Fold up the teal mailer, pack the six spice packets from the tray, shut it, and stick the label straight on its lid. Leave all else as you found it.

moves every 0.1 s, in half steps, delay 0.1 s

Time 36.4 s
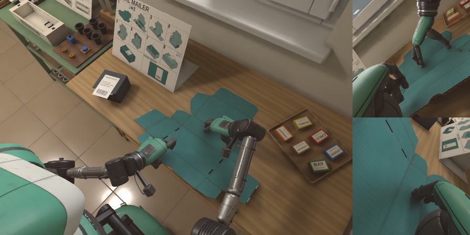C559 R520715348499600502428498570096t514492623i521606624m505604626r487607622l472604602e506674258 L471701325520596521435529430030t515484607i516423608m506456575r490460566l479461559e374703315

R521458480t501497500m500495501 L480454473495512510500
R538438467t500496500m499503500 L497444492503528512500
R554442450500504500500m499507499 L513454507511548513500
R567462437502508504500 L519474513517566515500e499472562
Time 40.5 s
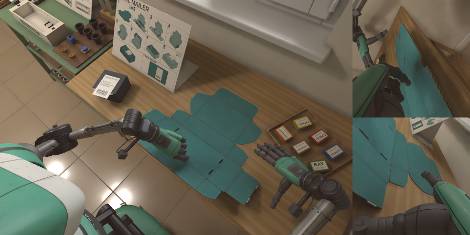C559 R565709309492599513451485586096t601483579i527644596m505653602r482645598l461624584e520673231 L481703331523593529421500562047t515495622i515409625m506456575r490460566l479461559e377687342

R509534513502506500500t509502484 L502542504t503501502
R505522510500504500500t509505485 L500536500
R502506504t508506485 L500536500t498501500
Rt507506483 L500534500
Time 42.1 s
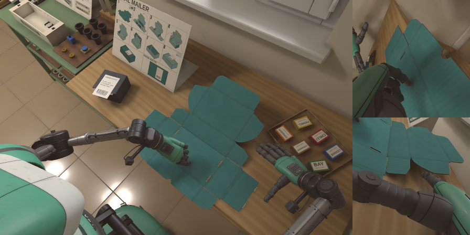C559 R567714312493599514454485588096t622501531i527644597m505653602r482645598l461625583e519672235 L481716332524592530421500562049t514498624i515410625m506456575r490460566l479461559e373690338

Lt505498501
R498514506
R491544517500502500500 Lt505498500
R484560529502502502500 Li502499501
R479544540502498502500 Lt503498500i501504501m500500499r500500499
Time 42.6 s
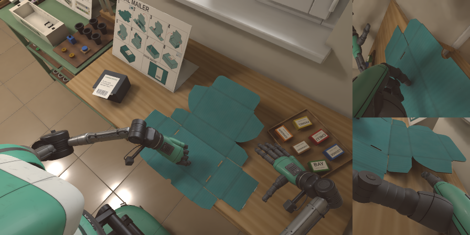C559 R566718313493599514455485588096t622501531i527644597m505653602r482645598l461625583e518673236 L481716332524592530421500562049t514497625i515409625m506456575r490460566l479461559e373690338

R473518546502494500500 Lt502491501i501510501m500500497r500500497l500499498
R472506548502492500500 Lt502488501i501512500l501500497
R472504548504492502500 Lt502488501m500500497r500500497l501500497
R472502548504492502500 Lt502486500i501514500m500500497r500500497l501500498
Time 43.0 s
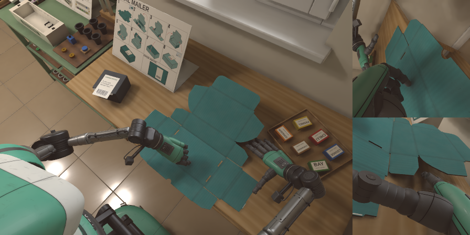C559 R560724322491598515452483586096t622501531i527644597m505653602r482645598l461625583e516672244 L481716332524592530422501562048t514497625i514411626m506456572r490460564l479461558e373690338

R469496544502490502500 Lt502490500i501508500m500500497r500500497l500500498
R468484530502486502500m499500500 Lt502494500i501505500m500500497r500500497l500500498
R471472512504484502500 Lt503499500i501501500m500500497r500500497l500500498
R478464496502486500500i501501498 Lt503501500i502499500m500500497r500499498l500499498
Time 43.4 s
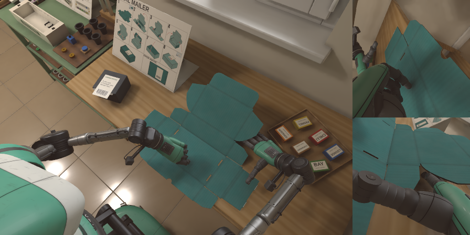C559 R553723331488598516445480581096t622501531i526643598m505653602r482645598l461625583e514669251 L481716332524592530421501562041t512492624i513416625m506456569r490460561l479461555e373690338

R481460481498488498500i502502497 Lt503502500i502497500l500499499
R478456476494486496500i502503495 L498514500500500502500m500500501r499499501l500499501
R476458472492486495500i502503495 L498514500504500500500t503503500i502496500m500500503l500500502
R474466468492486495500i502503495 L496516498510500493500r500500503l500500503
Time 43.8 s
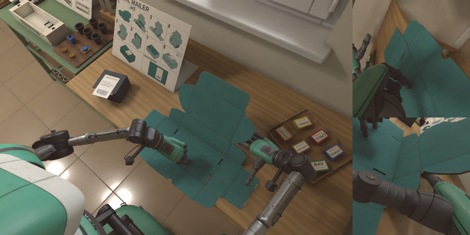C559 R548715328489598514437482575096t622501531i527643597m504653602r482645598l461625583e515673246 L481716332524592530421500562041t512493624i513416625m506456566r490459559l479460553e373690338

R473480464492486495500i502502498m501500500 L494516498515500491500i501495500m500500503
R473490466491486493500i501498503 L496516498517500489500r500500502l501501502
R474502470493484492500i501495507 L496516500517500489500t503503501m500500502r500500502
R476512474494484494500 L496516500517500489500m500500502l500501501
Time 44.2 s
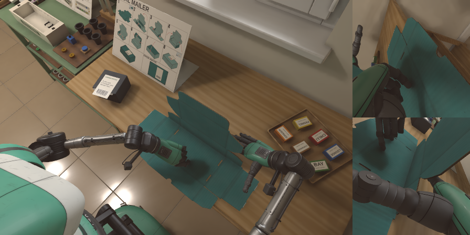C559 R543710320493600507429490570096t622501531i527646593m504653602r482645598l461625583e515677239 L481716331532586539422501562043t512493624i514414625m506456570r490459562l479460556e368691336

R482520477494486494500i503495507 L498514500517500489500l500500501
R487522483496488494500i505494507 L498514502515500491500t503503500r500500501
R489522489496490496500i506493507 L498514502512500493500
R496514494i506494506 Lm500500501
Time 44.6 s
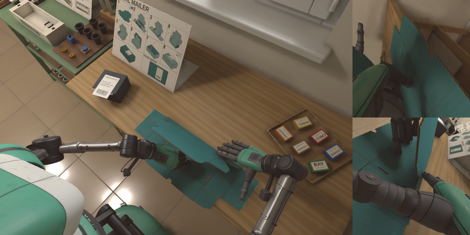C559 R538712315497600504422495563096t622501531i527644597m505653602r482645598l461625583e514679236 L481717331540577549422500562044t512494625i514413625m506456572r490459564l479461558e364692334

R502508498i504498501 L500512504502498500500i502498501
Ri502500499
Ri501502497 Ll500500501
R502506498500496498500i499501498 L500512504502500502500
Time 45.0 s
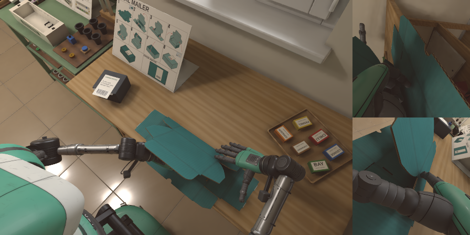C559 R537713315497600502421496561096t622501531i529643597m505653602r482645598l461625583e514680235 L481717331542575552422501562045t512495625i513412625m506456573r490459564l479461558e362693333

R500510496i498501499 L500512502508500495500
R496514496498496498500i499499501 L498514502513498491500
R496516494i501497504 L498514502515498491500
R496516496498498496500i504494508 L498512502514498493500
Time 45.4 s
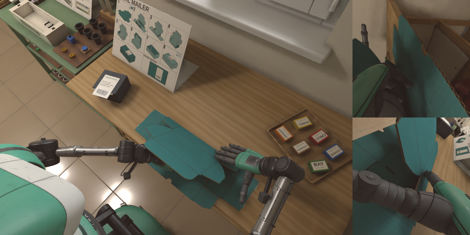C559 R537714314497600502420496560096t622501531i524646593m505653602r482645598l461625583e514680235 L481717331545570556422501562046t512495624i513412626m506456573r490459564l478461559e360693331

R496512498498498496500i508494508
Ri512492509 L500510504502500500500
Ri512488512
Ri512488512
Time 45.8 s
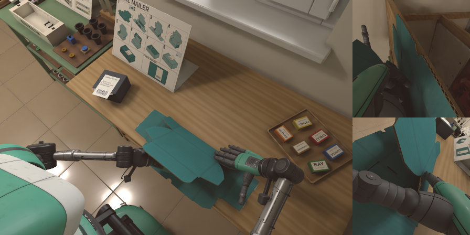C559 R537715313497600503420496560096t622501531i524646594m505653602r482645598l461625583e513681234 L481717331548564560422501562046t512496624i513412626m506456573r490459564l478461559e358694329

Ri512487512
hold
Ri511489510
hold
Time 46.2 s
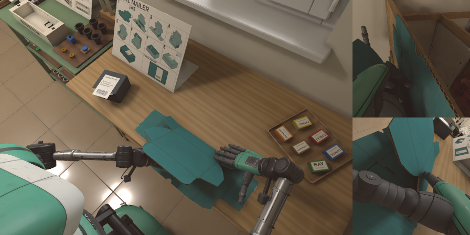C559 R537715314496600503421495561096t622501531i527644597m505653602r482645598l461625583e513681234 L480717331549564560422501562046t512495624i513411625m506456573r490459564l478461559e358694329

R511504507498500496500i511490508
R535482535504514504500i510491507
R562470548509524507500i505492506
R582478528511526507500i495501499
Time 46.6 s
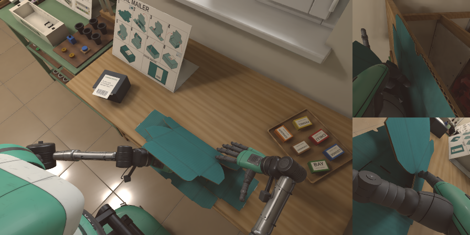C559 R540713317493600505424492565096t622501531i536637602m505653602r482645598l461625583e514679237 L480717331549564560422501562046t512495624i513411625m506456573r490459564l478461559e358694329

R590484491506524506500i489507494
R585472454502522500500
R571452430498518494500i495505496
R547438426493510492500i500503498e524486444
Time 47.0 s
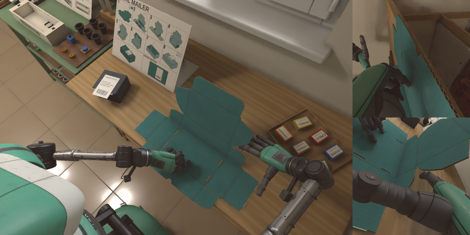C559 R557708316490599511438486577096t622501531i527641599m505653602r482645598l461625583e519671240 L481717331549564560422501562046t512495624i513411625m506456573r490459564l478461559e358694329

R519426432491502493500i501501499 L500504502e503506492
R490412443492494495500 L498488502498496502500e505508492
R475420456494490496500e513486463 L496476498492488499500e505512486
R480454477496492498500 L491472491481474491500t501501500i500499500m500500501r500500502l501500501
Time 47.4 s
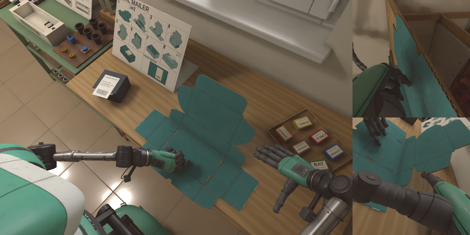C559 R562692301496600506439493579096t622501531i527643597m505653602r482645598l461625583e523669228 L480716331547564560421501562047t514496625i515411626m506456573r490459564l478461559e358695328

L485480485471460486500
R498500500 L481486483463450483500m500500501l500500501
L481490483460446481500
L479490484460444481500
